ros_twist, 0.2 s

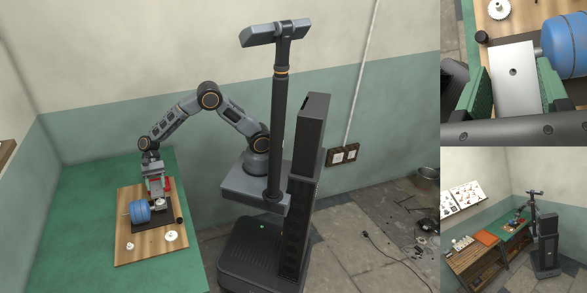R 384 371 143, -45 56 -70, 77 63 1, 51. Base. Camera -269 1034 931, 38 -74 -56, -91 -42 -6

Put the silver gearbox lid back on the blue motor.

twist: {linear: {x: -0.025, y: 0.014, z: -0.062}, angular: {x: 0.00, y: -0.02, z: 0.10}}
gripper: {position: 0.041}
cmd_vel: {linear: {x: 0.000, y: 0.000}, angular: {z: 0.00}}
